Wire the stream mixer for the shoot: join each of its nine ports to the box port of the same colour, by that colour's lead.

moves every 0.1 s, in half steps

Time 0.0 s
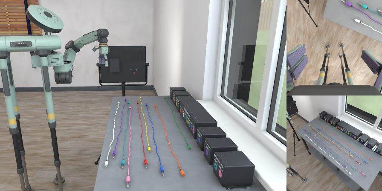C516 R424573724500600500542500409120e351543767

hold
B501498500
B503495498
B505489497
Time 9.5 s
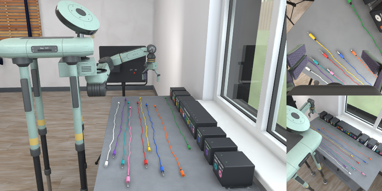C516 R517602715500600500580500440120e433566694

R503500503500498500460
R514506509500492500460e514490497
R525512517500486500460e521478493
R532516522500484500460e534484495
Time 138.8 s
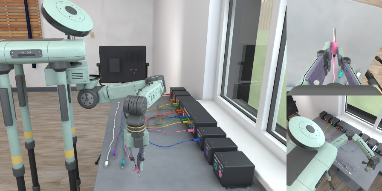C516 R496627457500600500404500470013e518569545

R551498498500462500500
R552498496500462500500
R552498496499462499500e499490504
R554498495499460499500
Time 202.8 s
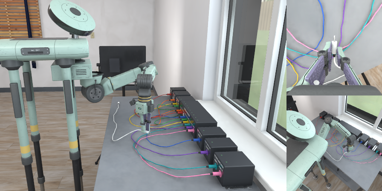C516 R505621532499600500448500415011e508563620

R562492560500462500500
R563492561501460499500e468492553
R559492563501460499500e467490549
R556494563500460500500e467492546
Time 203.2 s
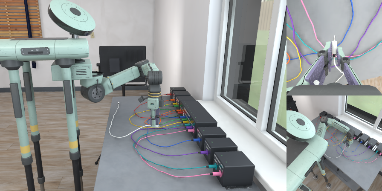C516 R517620544500600500474500403011e502563632

R553496566500460500500
R549498567500460500500
R547498574501464499500
R547500580501472499500
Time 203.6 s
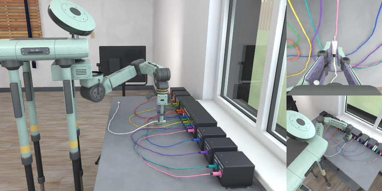C516 R528619559500600500501500400011e495563642

R544502591501480499500e457506548
R541504599e451508550
R537506606e449512550
R529510609e447518549
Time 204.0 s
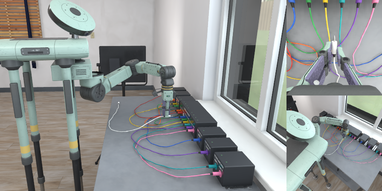C516 R535620577500600500507500400011e485565652

R523512612e446520548
R522512613e444518543
R522514611e452522536
R522518608e459522529
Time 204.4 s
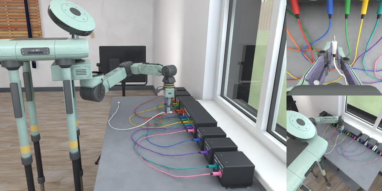C516 R540623600500600499507499400011e474570662

R530526588e476520518
R540542556e503522503
R548544523e524522490
R547532508e528514486
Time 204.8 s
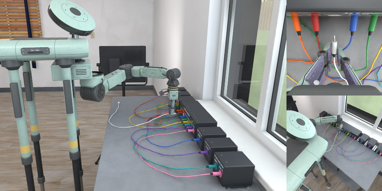C516 R549631614499600500507500400011e472575663

R533514502
R516504499
R504500499500500500500
hold
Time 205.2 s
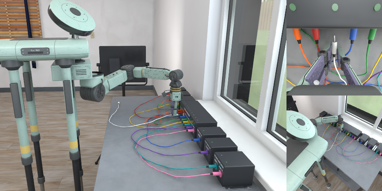C516 R552632614499600500506500400011e475576662

hold
R513500499
R525500500
R528502500
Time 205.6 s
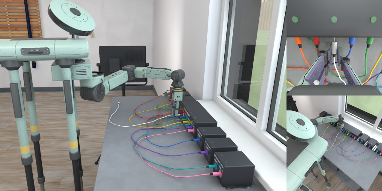C516 R554632614499600500506500400011e477576661

R523502500
R521500502
R524500502
R530500502
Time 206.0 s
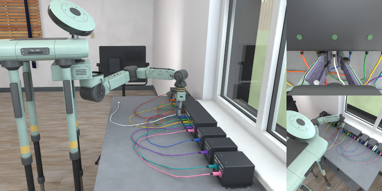C516 R559632614498600500507500400011e481577658

R528500500500500497500
R524500502
R517500500
hold
hold
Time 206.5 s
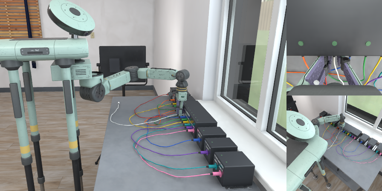C516 R560632614498600500507500400011e483577657

R506500500
R499500499e491492506
R497500500
hold
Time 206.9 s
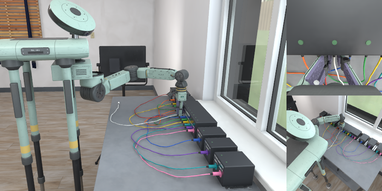C516 R560632614500600500507500400011e481576658

hold
R499498499
R499498499500500500512
hold
hold
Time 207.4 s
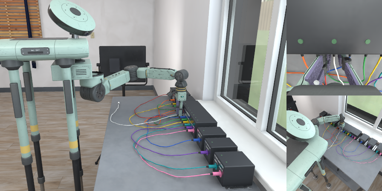C516 R560632614500600500507500400019e481576658

hold
R499498501
R492478500
R482458498500498500500
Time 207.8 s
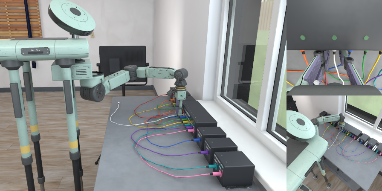C516 R559631614500600500507500400023e481575658

R459450498500488500500
R436458504500476500500e452470525
R421472522500468500500
R418486542499464501500
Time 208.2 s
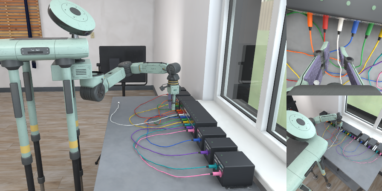C516 R546622617501600500524500403023e471570663

R419494554499460501500
R423498561500460503500e408490534
R423498564500462503500
R420498567500462503500
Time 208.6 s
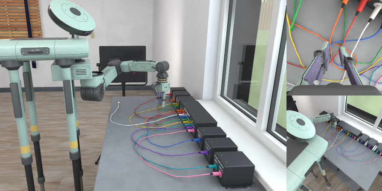C516 R530621629500600500549500413023e453569670

R422498566500462500500
R420498564500460500500e401498513
R420496564499460501500e400492506
R424496563499462501500
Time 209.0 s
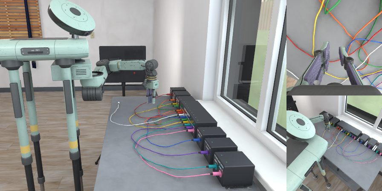C516 R514620642500600499571499430023e432569674

R423498564500462503500
R423498564501462501500
R423498564501462501500
R423498564500462500500e408500481
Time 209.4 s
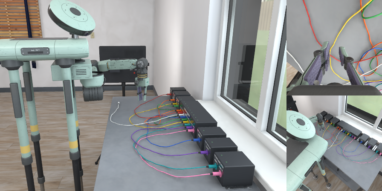C516 R498620655500600500588500452023e412570672

R423498564499462501500e413498477
R422496563499462501500e417498472
R422498563501462501500
R426502562501464501500
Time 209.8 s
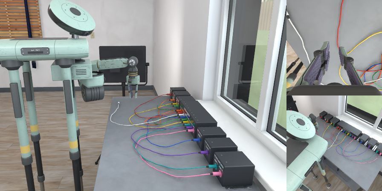C516 R481619669500600500597500478023e394570667

R426510562501464501500
R430516557500464500500e442508470
R442518549500470500500
R460514534500478500500
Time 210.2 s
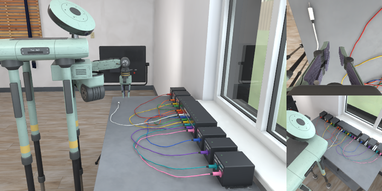C516 R468622679501600499600499501023e381572661

R477510520501488501500
hold
hold
hold
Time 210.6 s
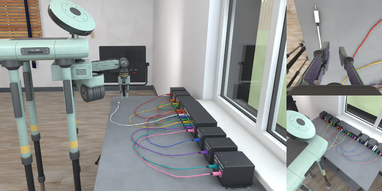C516 R466623681500600500600500504023e379573659

B499502500
B496509500
B492519500
B488528500
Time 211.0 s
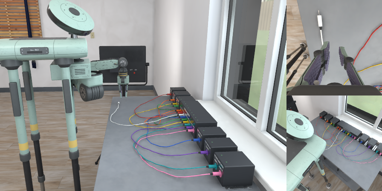C516 R463623685500600500600500504023e377573663

B486533500
B485534500
B487530500
B489524500
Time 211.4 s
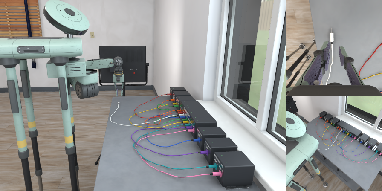C516 R454623697500600500600500504023e368573674

B494513500
hold
hold
hold
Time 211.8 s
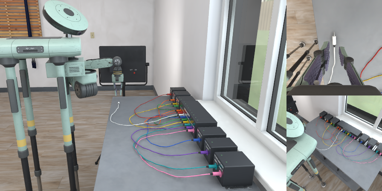C516 R453623698500600500600500504023e365573677

hold
hold
R500522497
R501546496500498500500
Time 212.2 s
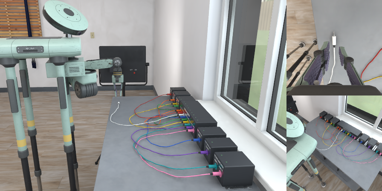C516 R453626698500600500600500504023e365573677

R501562496500496500500
R499566496
R499560496e494526500
R499546499e497518500
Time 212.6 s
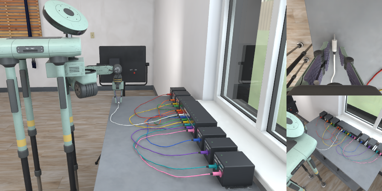C516 R453639697500600500600500505023e365580678

R500526500e500506500
Re500504500
hold
hold
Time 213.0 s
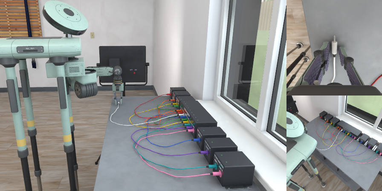C516 R453641697500600500600500505023e365581678

R500500500500500500477
hold
hold
hold
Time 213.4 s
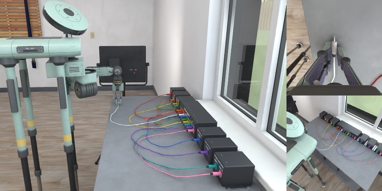C516 R453641697500600500600500505011e365581678

hold
hold
hold
hold
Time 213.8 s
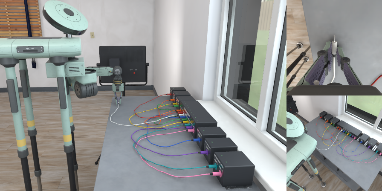C516 R453641697500600500600500505011e365581678

R500496500
R501476499
R506454500
R518440502500506500500
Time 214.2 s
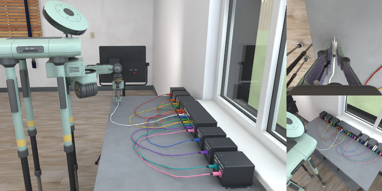C516 R454635697500600500600500505010e365579678

R534440503500516500500
R549456505500526500500e546476524
R558478505500534500500e555484527
R564492505500538500500
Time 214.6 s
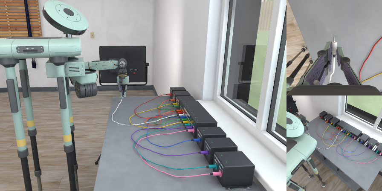C516 R462627698500600500599500489010e374575682

R566496505500538500500
R571496506500538500500
R571498506500538500500
R571498506501538499500e565498520
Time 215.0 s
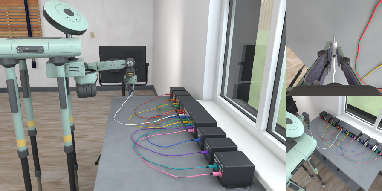C516 R478626699499600499591500459010e388575688

R569498505501538499500e561496516
R569498505501538499500e565498515
R571498506500538500500
R571498506500538500500
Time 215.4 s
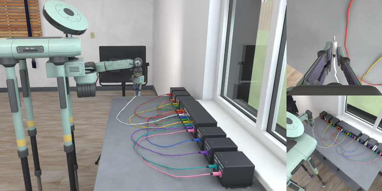C516 R493626701499600499576500436010e402575691

R571498506501538499500
R568498506501536499500
R569496505501538499500e568496501
R572496505501538499500e571496498
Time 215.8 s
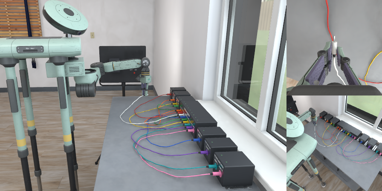C516 R507625702499600500556500417010e416576692

R572496505501538499500e571496495
R571498506500538500500e571502492
R569498508501538499500e568500489
R571498506501538499500e571502487
